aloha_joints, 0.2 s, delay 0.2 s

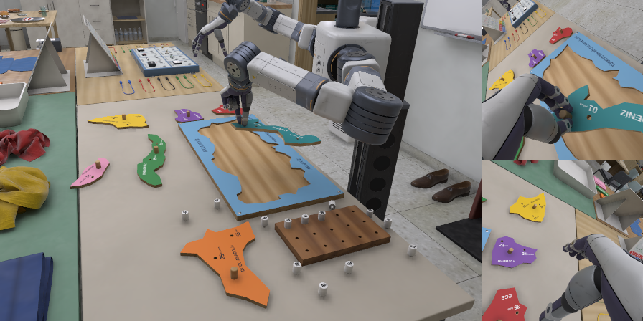R joints 102 62 -75 121 -104 90 -122, 500 -241 229, 0 0 -100, 100 0 0, 96, tips 15 -12 123, 21 106 124, 4 106 125, -13 107 122, -28 104 102. L joints 83 82 -70 122 122 -73 -37, 382 263 149, -7 -3 -100, -22 98 -2, 5, tips 15 -36 123, 24 -57 125, 5 -56 125, -10 -43 56, -22 -42 51. Torso joints 561. Base. Camera 410 1294 549, -2 -89 -46, -100 2 1
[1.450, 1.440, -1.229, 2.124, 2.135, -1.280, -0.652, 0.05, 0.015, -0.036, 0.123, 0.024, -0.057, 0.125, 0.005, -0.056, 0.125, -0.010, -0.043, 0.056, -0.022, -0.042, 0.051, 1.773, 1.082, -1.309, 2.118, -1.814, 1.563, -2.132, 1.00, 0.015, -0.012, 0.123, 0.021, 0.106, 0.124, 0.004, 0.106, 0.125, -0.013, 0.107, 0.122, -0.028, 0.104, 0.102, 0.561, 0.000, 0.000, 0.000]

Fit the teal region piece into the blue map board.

[1.526, 1.202, -1.304, 2.166, 2.211, -1.343, -0.752, 0.00, 0.015, -0.050, 0.119, 0.022, -0.050, 0.122, 0.005, -0.050, 0.122, -0.010, -0.044, 0.055, -0.021, -0.042, 0.051, 1.770, 1.082, -1.304, 2.117, -1.814, 1.566, -2.133, 1.00, 0.015, -0.012, 0.123, 0.021, 0.106, 0.124, 0.004, 0.106, 0.125, -0.013, 0.107, 0.122, -0.028, 0.104, 0.102, 0.561, 0.000, 0.000, 0.000]
